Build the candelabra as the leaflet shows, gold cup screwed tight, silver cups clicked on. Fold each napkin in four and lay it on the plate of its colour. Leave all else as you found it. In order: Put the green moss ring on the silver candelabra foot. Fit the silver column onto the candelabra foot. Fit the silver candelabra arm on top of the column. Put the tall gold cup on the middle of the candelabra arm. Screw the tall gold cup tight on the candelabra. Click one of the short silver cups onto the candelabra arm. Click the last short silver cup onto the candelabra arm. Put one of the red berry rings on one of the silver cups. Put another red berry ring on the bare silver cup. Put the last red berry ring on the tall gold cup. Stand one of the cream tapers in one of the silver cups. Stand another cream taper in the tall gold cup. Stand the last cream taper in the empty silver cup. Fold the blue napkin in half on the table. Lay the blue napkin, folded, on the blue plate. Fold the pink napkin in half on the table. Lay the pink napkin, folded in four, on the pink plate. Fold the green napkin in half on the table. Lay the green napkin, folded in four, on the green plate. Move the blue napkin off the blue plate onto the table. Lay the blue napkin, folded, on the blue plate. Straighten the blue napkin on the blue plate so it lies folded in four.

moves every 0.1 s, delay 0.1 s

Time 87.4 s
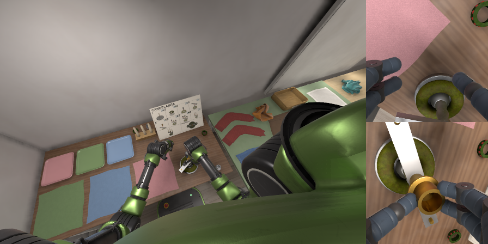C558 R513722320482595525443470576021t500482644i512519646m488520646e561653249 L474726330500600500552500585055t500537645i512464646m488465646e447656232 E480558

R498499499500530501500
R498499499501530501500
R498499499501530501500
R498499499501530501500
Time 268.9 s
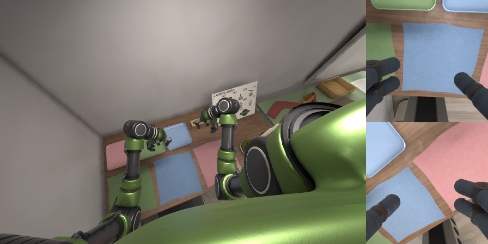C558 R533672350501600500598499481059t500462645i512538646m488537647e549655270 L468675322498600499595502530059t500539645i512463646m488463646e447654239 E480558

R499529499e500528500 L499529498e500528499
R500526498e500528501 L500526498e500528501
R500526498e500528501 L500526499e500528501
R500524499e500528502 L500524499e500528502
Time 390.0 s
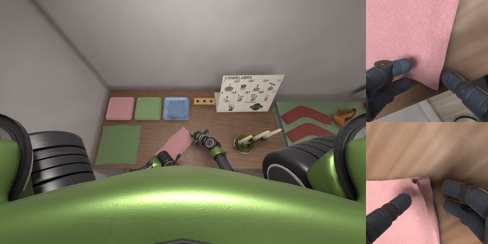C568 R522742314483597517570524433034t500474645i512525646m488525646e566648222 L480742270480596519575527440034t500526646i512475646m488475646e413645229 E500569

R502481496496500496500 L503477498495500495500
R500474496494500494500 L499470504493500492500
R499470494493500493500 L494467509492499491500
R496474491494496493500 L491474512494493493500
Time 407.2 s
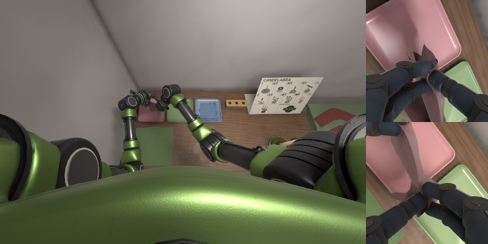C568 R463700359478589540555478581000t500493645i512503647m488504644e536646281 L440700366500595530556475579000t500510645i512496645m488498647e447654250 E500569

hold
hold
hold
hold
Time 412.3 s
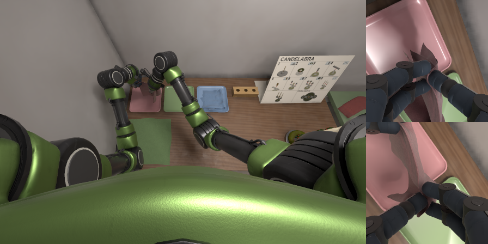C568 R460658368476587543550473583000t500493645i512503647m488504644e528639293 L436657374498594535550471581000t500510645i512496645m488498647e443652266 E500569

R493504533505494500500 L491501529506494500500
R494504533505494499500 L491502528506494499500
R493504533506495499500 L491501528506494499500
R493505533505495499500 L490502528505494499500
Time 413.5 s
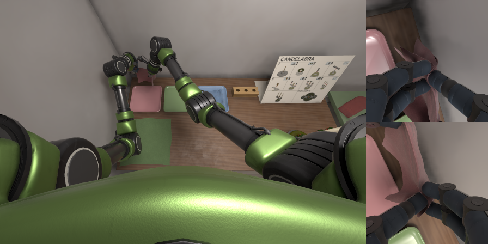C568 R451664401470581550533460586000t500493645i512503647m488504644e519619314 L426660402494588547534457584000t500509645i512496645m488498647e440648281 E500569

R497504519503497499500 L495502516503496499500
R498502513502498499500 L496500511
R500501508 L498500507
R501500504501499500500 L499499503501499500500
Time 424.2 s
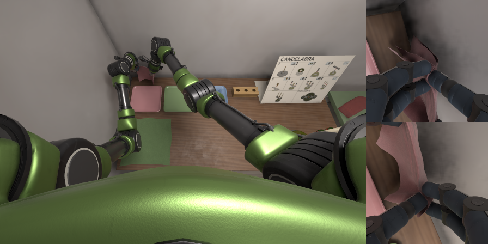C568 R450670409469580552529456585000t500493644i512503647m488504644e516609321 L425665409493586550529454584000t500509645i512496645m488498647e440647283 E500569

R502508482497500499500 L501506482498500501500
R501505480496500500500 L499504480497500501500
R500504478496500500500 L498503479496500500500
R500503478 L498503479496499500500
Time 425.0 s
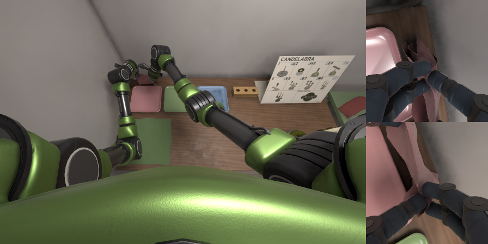C568 R450675399469582547528461587000t500493644i512503647m488504644e518618314 L425671399493589545529458586000t500509645i512496645m488498647e441650275 E500569

R499503480 L497503480497500500500
R499502483497500500500 L498503482497500500500
R500501486 L498502486
R500501490 L499501490
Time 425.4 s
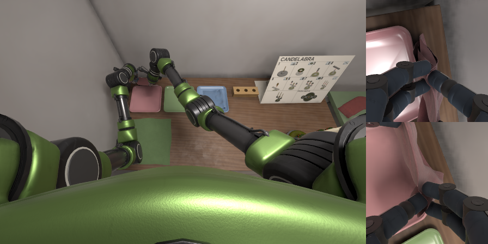C568 R449676393469584544528464589000t500493644i512503647m488504644e518622311 L424672393493590542529461588000t500509645i512496645m488498647e442651271 E500569

hold
R501500496
hold
hold
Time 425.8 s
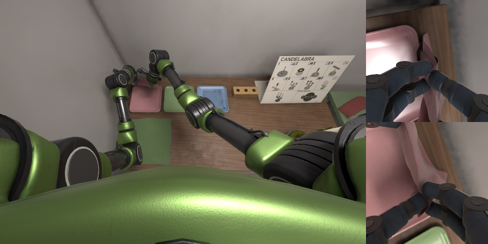C568 R448676390469585543528465590000t500493644i512503647m488504644e519623310 L424673390493591541528462588000t500509645i512496645m488498647e442651270 E500569

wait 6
R502500496 L500500496499500501500
R502501494499500500500 L500501494
R502504489 L500504490498500500500
R502507485498500500500 L500507485
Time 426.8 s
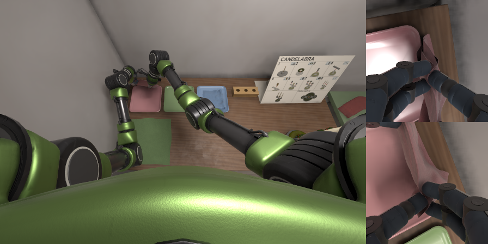C568 R448677389469585542528466590000t500493644i512503647m488504644e519623309 L424673389493591540529463588000t500509645i512496645m488498647e442651269 E500569

R501509481498500499500 L500510481498499500500
R501510479497499499500 L500511478498499500500
R501511477497499500500 L500513477497500500500
R502512476497500500500 L500513476497500500500
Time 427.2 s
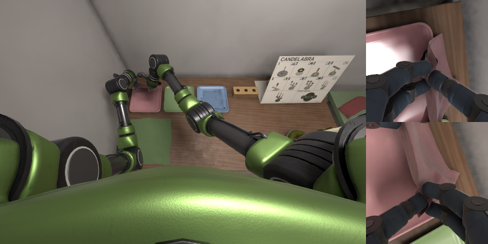C568 R448680384469586540527468591000t500493644i512503647m488504644e519626306 L424677383493592538528465589000t500509645i512496645m488498647e443652265 E500569

R502513476497500500500 L500514476497500501500
R501513476497500500500 L501514476497500501500
R501513476497500500500 L501516477497500500500
R502514477497500500500 L500516478497499500500
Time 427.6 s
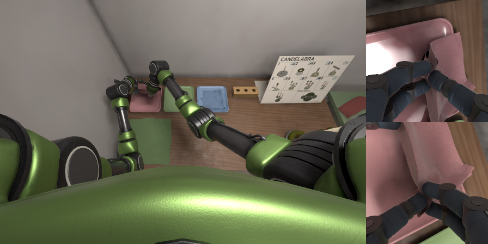C568 R448684376469587537527471592000t500493644i512503647m488504644e521630302 L424682376493593535528468590000t500509645i512496645m488498647e444653259 E500569

R502515478497499500500 L500518478497499500500
R502516479497499500500 L500518479
R501517480 L501519479497500500500
R502517480498500500500 L501519480
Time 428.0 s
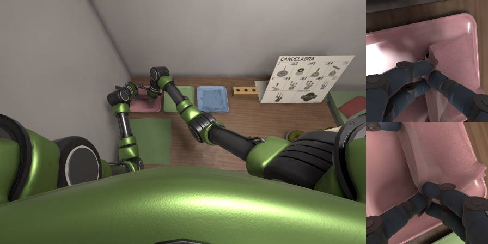C568 R448689370469589534527474593000t500493644i512503647m488504644e522634298 L424688370493594533527470592000t500509645i512496645m488498647e446653254 E500569

R502516481498500500500 L501518482497500500500
R502514483498500500500 L500515484
R501511487498500500500 L500512487
R501507491 L500508490
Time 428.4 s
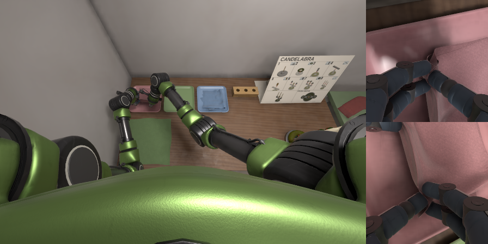C568 R448694364469589532527475593000t500493644i512503647m488504644e524636295 L424693364493595530527473592000t500509645i512496645m488498647e447654249 E500569

hold
hold
L501500498
R502500498
hold
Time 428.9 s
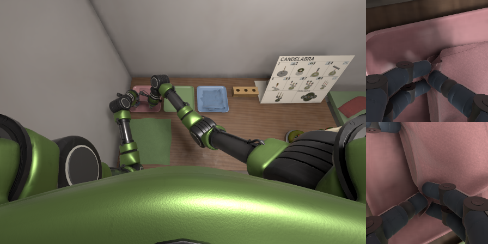C568 R448696363469590532527476593000t500493644i512503647m488504644e524637294 L424695363493595530527473592000t500509645i512496645m488498647e447654247 E500569

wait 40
R502499498 L501499498
R502499497
R502499496 L501499496
R501500495 L500499495
R501500494 L500499494
R501499493 L500499493
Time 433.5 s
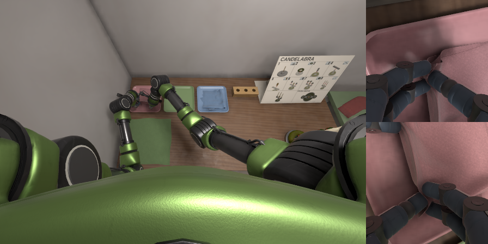C568 R448696362469590532527476593000t500493644i512503647m488504644e524637293 L424695362493595530527473592000t500509645i512496645m488498647e448654246 E500569

R501499493 L500499493
R501499493 L500499494
L500499495
R502499496
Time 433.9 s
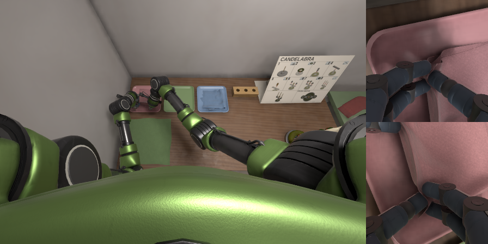C568 R448696361469590532527476593000t500493644i512503647m488504644e525638292 L424695360493595530527473592000t500509645i512496645m488498647e448653245 E500569

hold
hold
L501499498
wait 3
Rt500528481i500475485m500482489 Lt500470481i500522488m500525485
R501500498t500516490i500487492m500492495 Lt500482490i500510494m500512492
Rt500496498i500507498m500509500 L500499498t500502498i500492499m500492498
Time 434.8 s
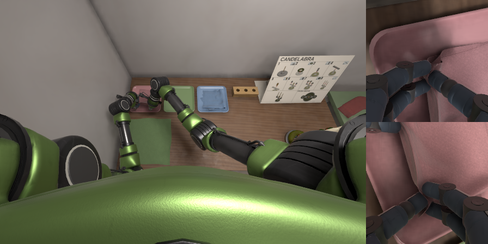C568 R448696360469590532527476593000t500493644i512503647m488504644e525638292 L424695360493595530527473592000t500510645i512496645m488498647e448653245 E500569

R501499497t500484501i500518500m500518502 Lt500513501i500482501m500480500
R502499498t500482502i500520500m500520503 Lt500516501i500482501m500479500
Rm500515502 L502499498499500500500t500514502i500486502m500483501
Rt500494501i500507500m500506501 Lt500506501i500494501m500493501
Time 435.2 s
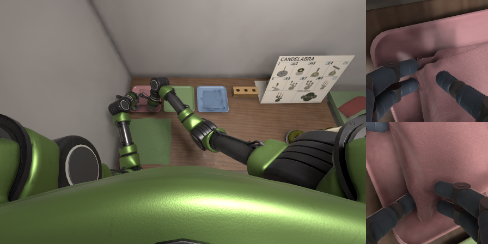C568 R448696360469590532527476593024t500479645i512519646m488520646e525639291 L423695360493595530527473592024t500521645i512480646m488481646e448653244 E500569

Rt500499500m500501500 Lt500501500i500499500
Lm500501500
R501499497t500504499i500497500m500497500 L501499497m500501500
R501498496t500509497i500494498m500493498 L501498496
R500498495t500512497i500491498m500491498 L501498495
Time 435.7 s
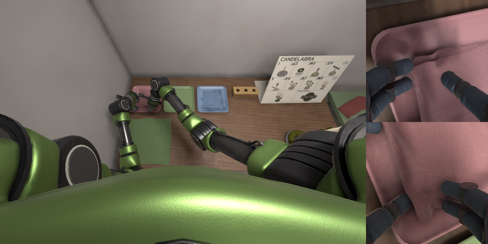C568 R448696360469590532527476593030t500476645i512523646m488523646e525639291 L424695359493595529527474593030t500524645i512477646m488477647e448653244 E500569

R500497494t500508498 L501498494
R500497494t500493502i500504501m500505501 L500498494
R501497494i500507502m500507502 L500498494
R501498494i500507502 L501498494
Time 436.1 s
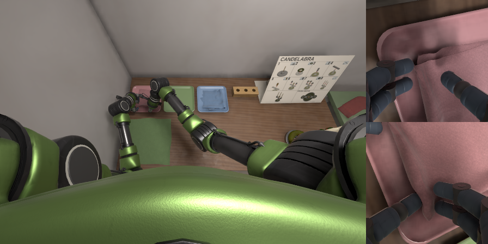C568 R448695358469590532527476593014t500485643i512516645m488516645e525639290 L424695358493595529527474593030t500524645i512477646m488477647e449653243 E500569

R501498494 L501498494
R501498495 L501498495
R501498495 L501498495
hold
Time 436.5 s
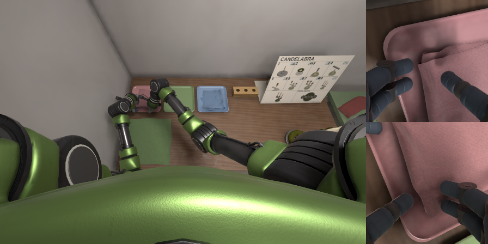C568 R448695356469590532527476593029t500476645i512522646m488522647e526640289 L424695356493595529527474593030t500524645i512477646m488477647e449653242 E500569

R501499497 L501499497
hold
hold
hold
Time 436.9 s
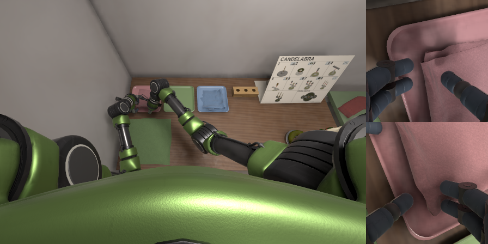C568 R449695356469590532527476593029t500476645i512522646m488522647e526641288 L424694355493595529527474593030t500524645i512477646m488477647e449653241 E500569

hold
hold
R501498499 L501498499
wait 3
R501498499
R501496499e500496501 L501496499e500497500
R501491499e500491501 L501491499e500492500
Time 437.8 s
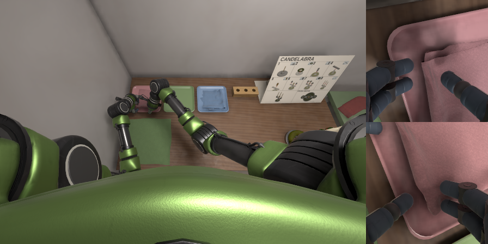C568 R449694356469590532527476593029t500476645i512522646m488522647e526641288 L424694355493595529527474593030t500524645i512477646m488477647e450653241 E500569

R501485499e500485501 L501484499e500485500
R501479499e500479501 L501478499e500479500
R501473499e500474501 L501473499e500475500
R501467499e499472501 L501468499e500473501
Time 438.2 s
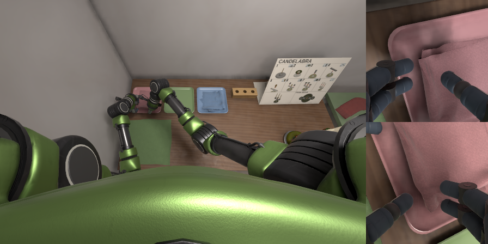C568 R449694355469590532527476593029t500476645i512522646m488522647e526642288 L424694355493595529527474593030t500524645i512477646m488477647e450654241 E500569

R501465499e499471501 L501466499e500472501
R501468499e499471501 L501467499e500472501
R501469499e499471501 L501468499e500472501
R500471499e499471501 L501471499e500472501
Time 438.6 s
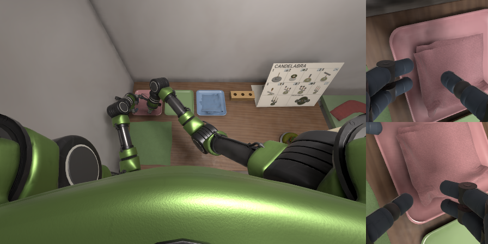C568 R449693355469590531527476593029t500476645i512522647m488522647e526642288 L424693355493595529527474593030t500524645i512477646m488477647e450654241 E500569

R500471499e499471501 L500471499e500472501
R501471499e499471501 L500471499e500472501
R501470499e500471501 L501470499e500472501
R501472499e500471501 L501471500e500472500
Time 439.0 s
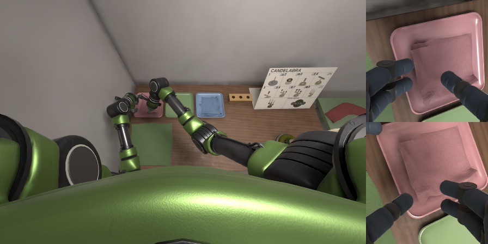C568 R448693355469590532527476593029t500476645i512522647m488522647e526642288 L424692355493595529527474593030t500524645i512477646m488477647e450654241 E500569

R501471499e500471501 L501471499e500472500
R501471499e500471501 L501471499e500472501
R501470499e500471501 L501470499e500472500
R501471499e500471501 L501471499e500472500
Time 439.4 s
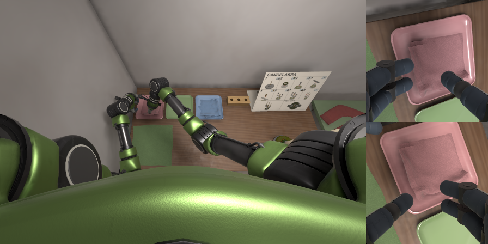C568 R449693355469590532527476593029t500476645i512522647m488522647e526642288 L424692355493595529527474593030t500524645i512477646m488477647e450654241 E500569

R501472499e500471501 L501471499e500472500
R501471499e500471501 L501471499e500472501
R501471499e500471501 L501471499e500472501
R501471499e500471501 L501471499e500472501
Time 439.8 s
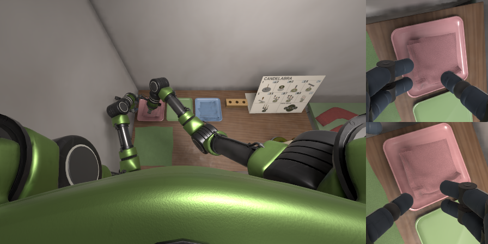C568 R449693355469590532527476593029t500476645i512522647m488522647e526641288 L424692355493595529527474593030t500524645i512477646m488477647e450653241 E500569

R501471499e500471501 L501471499e500472501
R501471499e500471501 L501471499e500472500
R501473499e500471501 L501473499e500472500
R501477499e500471501 L501478499e500472500
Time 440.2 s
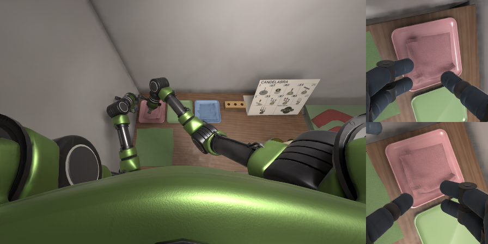C568 R449693355469590532527476593029t500476645i512522647m488522647e526642288 L424692355493595529527474593030t500524645i512477646m488477647e450654241 E500569

R501484499e500478501 L501484499e500478500
R501490499 L501490499
hold
R501497499
